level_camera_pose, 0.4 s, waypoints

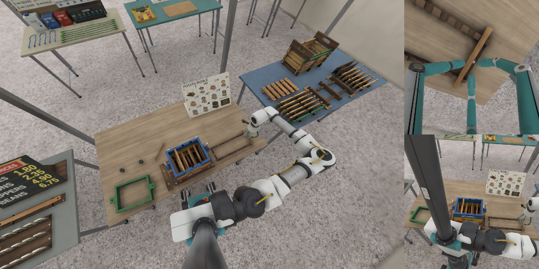R 376 993 472, 11 99 5, 89 -12 44, 29, tips 0 -21 200, 18 10 200, -18 10 199. Base. Camera 1053, -1 90 44, 100 1 0
R594748368511599505589488544029t500500500i500500500m500500500 B500500500

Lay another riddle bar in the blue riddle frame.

R595752369511599506589488544029i500500499
